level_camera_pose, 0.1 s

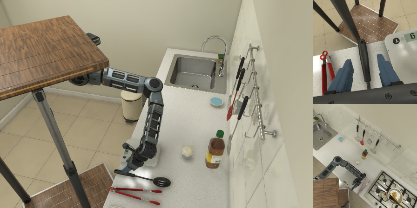R -153 1097 722, -52 84 16, 27 -1 96, 50. Camera 1179, 0 67 75, 100 -1 0
R462774431448584516527499596050

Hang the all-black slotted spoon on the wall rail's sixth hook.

R465775429449585514527500596032
